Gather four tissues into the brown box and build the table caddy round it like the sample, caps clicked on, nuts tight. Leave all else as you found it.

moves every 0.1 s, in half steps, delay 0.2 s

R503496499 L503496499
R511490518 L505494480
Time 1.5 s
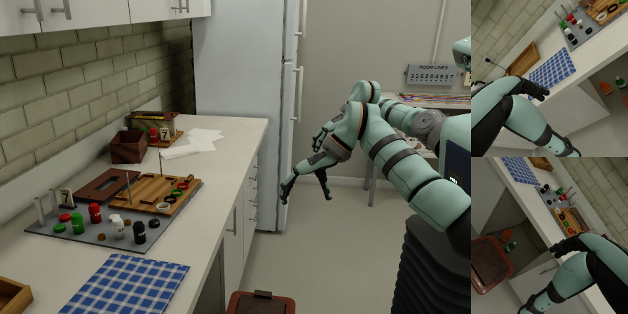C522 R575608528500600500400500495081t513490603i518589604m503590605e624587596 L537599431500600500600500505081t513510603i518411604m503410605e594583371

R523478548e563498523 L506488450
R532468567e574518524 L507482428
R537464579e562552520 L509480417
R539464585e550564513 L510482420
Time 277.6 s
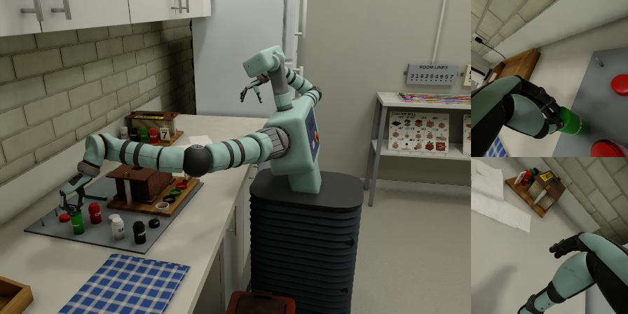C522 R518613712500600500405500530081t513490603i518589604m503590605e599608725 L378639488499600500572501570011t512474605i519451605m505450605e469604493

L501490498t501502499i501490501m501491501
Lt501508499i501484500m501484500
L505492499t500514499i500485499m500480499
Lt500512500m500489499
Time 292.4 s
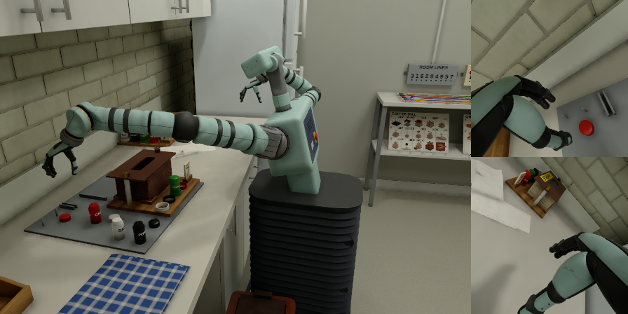C522 R517612712500600500405500530081t513490603i518589604m503590605e599609725 L362622507501600503599498516048t512491605i520430605m505431606e458586515

L499596495497466501500
L503580499497466501500
L502560501496468502500
L503532499497480501500
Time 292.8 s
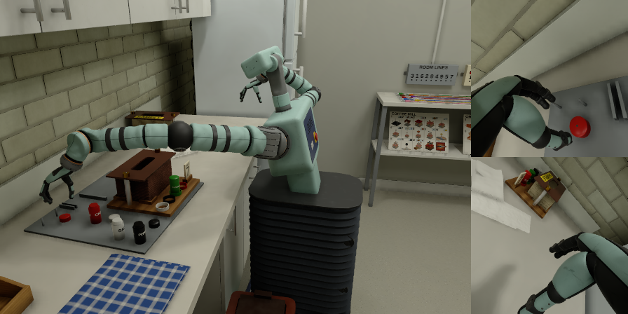C522 R518612712500600500405500530081t513490603i518589604m503590605e599609725 L360642506500600501591499541048t512491605i520430605m505431606e455592516

hold
hold
hold
hold
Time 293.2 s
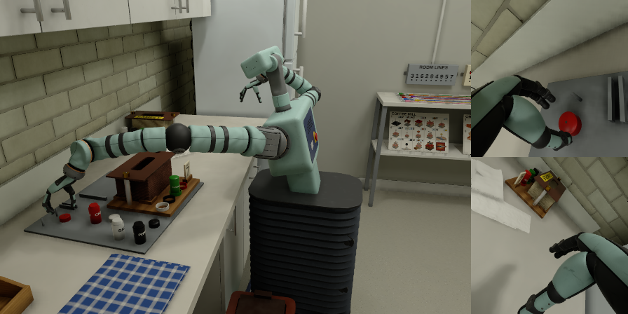C522 R518612712500600500405500530081t513490603i518589604m503590605e599609725 L360647506500600500587500549048t512491605i520430605m505431606e454594518

hold
L503498502
hold
L504496500
hold
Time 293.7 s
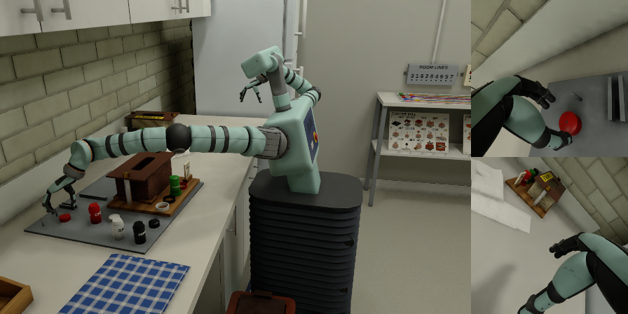C522 R518612712500600500405500530081t513490603i518589604m503590605e599609725 L360647506500600500587500549048t512491605i520430605m505431606e454594518

hold
L505512499
L505528499
L503532499
L502530501
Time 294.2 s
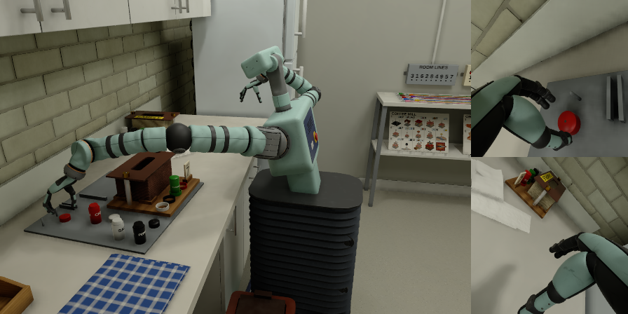C522 R518612712500600500405500530081t513490603i518589604m503590605e599609725 L360649506500600500587500549048t512491605i520430605m505431606e454595517

L503516499
hold
hold
L504496500t500497500i500503500m500503500
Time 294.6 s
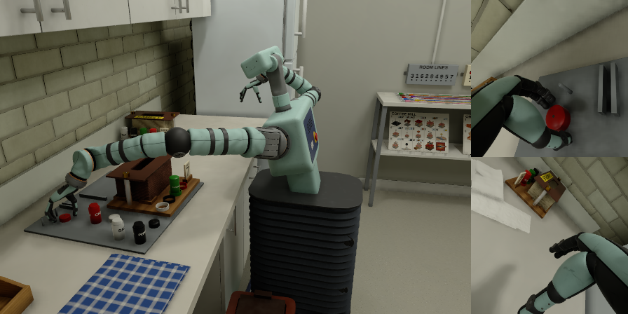C522 R518612712500600500405500530081t513490603i518589604m503590605e599609725 L360655506500600500587500549048t512491605i520430605m505431606e454597517

Lt500494500i500509500m500505500
Li500505500m500505500
Lt500495500i499505500m500506500
Lt500496500i499504500m500505500
Lt500496500i500504500
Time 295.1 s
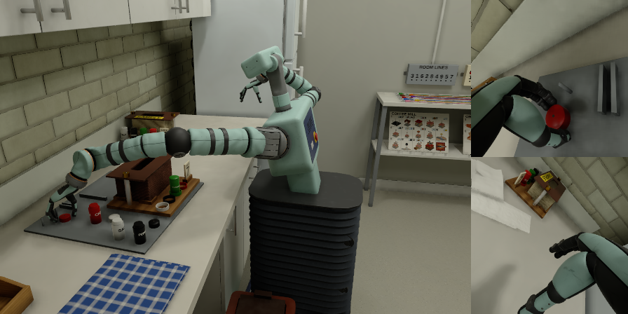C522 R518612712500600500405500530081t513490603i518589604m503590605e599609725 L360655506500600500587500549037t513486605i520436605m505436606e454597517

Lt501490498i500506499m500506498
Lt502476493i499511497m500512496
Lt503470489i498515496m499515494
Lt502477493i498511497m499512496
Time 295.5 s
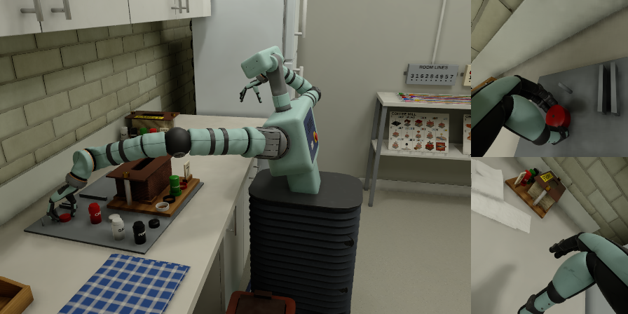C522 R518612712500600500405500530081t513490603i518589604m503590605e599609725 L360655506500600500587500549029t513482604i520441605m505440605e454597517

Lt501481495i499510498m500511497
Lt501487497i499508499m500508498
Lt500490498i499506499m500506498
L503492499t500495499i499503499m500504499
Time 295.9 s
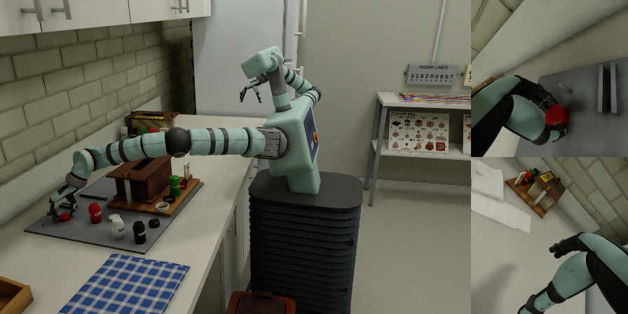C522 R518612712500600500405500530081t513490603i518589604m503590605e599609725 L360655506500600500587500549027t513480604i520441605m505441605e454597517

L503472499t500496499m501503499
L507450500500502500500t500496499i500502499
L523436497500514500500t500497500i500501500m500502500
L540428495500526500500t500496499
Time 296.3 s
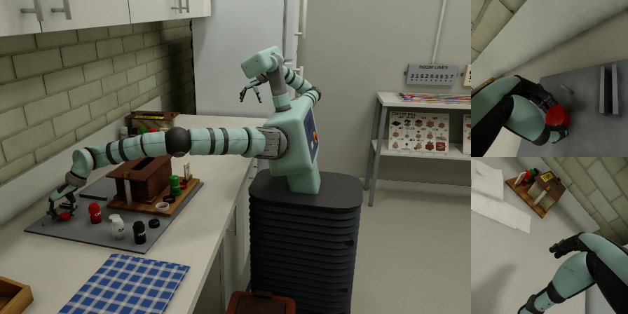C522 R518612712500600500405500530081t513490603i518589604m503590605e599609725 L360651506500600500587500549029t513482604i520441605m505441605e455594516

L558428492502532501500t501492499i499503500m500504499
L568436491502534501500
L578462490500536500500t500493499
L583490488501536498500t500495499m500503499
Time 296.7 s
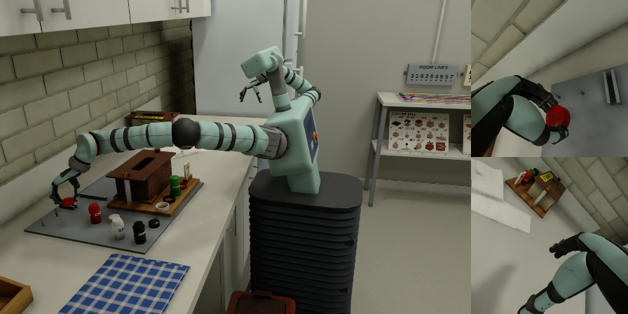C522 R518612712500600500405500530081t513490603i518589604m503590605e599609725 L369636505499600500595501531029t513482604i520441605m505440606e468584501

L570514492501534498500t500496499i500502499
L550524494501532498500t500497499m500502499
L527518497501520498500t500497500i500501500
Lt500493499i500502500m500503499
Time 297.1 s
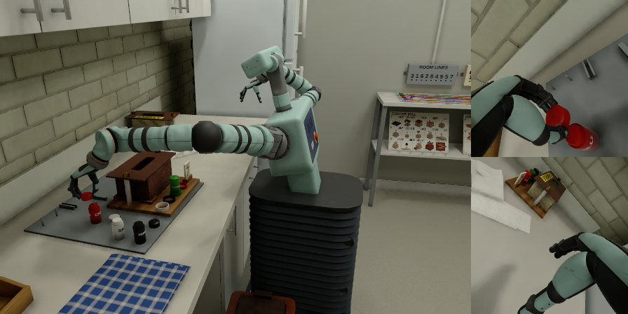C522 R518612712500600500405500530081t513490603i518589604m503590605e599609725 L384636503499600500600501505029t513483604i520441605m505441605e481585488

Lt501489498i499505499m500505498
Lt501486497i499506499m500507498
Lt501489498i499505499m500506498
L503498499497500501500t500491498i500504499m500505499
